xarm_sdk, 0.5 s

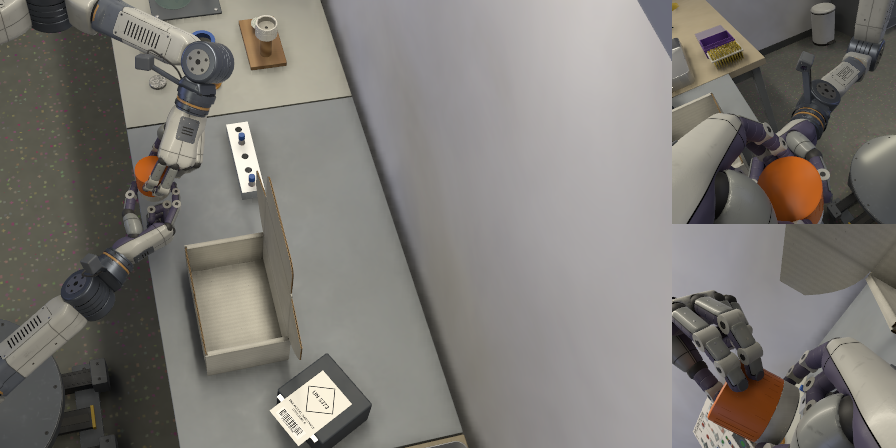R 504 65 125, 21 96 20, 98 -21 0, 33, tips 16 14 124, 16 80 125, 6 45 63, -10 43 56, -22 42 51. L 508 68 174, -43 8 -90, 20 98 0, 52, tips 16 -13 124, 24 -80 125, 6 -80 125, -10 -43 56, -22 -42 50. Camera 488 -866 1503, 20 49 -85, 97 -25 8
right.set_servo_cartesian([504.3, 64.7, 125.1, -0.3, -78.3, -101.9])
right.set_gripper_position(295)
right.move_thumb(16.2, 14.1, 124.4)
right.move_index(16.0, 80.2, 125.3)
right.move_middle(6.2, 44.6, 62.7)
right.move_ring(-9.7, 42.5, 56.0)
right.move_little(-22.0, 42.2, 51.2)
left.set_servo_cartesian([508.3, 68.5, 174.5, -179.9, -26.0, 168.7])
left.set_gripper_position(456)
left.move_thumb(16.0, -13.4, 124.2)
left.move_index(23.5, -79.8, 125.3)
left.move_middle(6.3, -80.0, 124.8)
left.move_ring(-9.9, -43.0, 56.0)
left.move_little(-21.9, -41.7, 50.5)

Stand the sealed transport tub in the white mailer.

right.set_servo_cartesian([503.8, 64.5, 125.4, 0.3, -78.3, -102.3])
right.set_gripper_position(162)
right.move_thumb(18.4, 49.9, 114.4)
right.move_index(19.4, 43.7, 115.2)
right.move_middle(6.2, 44.1, 63.3)
right.move_ring(-9.8, 42.7, 55.7)
right.move_little(-21.5, 41.7, 51.6)
left.set_servo_cartesian([507.9, 66.9, 174.3, -180.0, -26.1, 144.4])
left.set_gripper_position(323)
left.move_thumb(16.0, -50.4, 114.2)
left.move_index(21.4, -61.7, 122.3)
left.move_middle(5.7, -60.6, 119.6)
left.move_ring(-10.0, -43.2, 56.0)
left.move_little(-21.6, -41.7, 50.4)
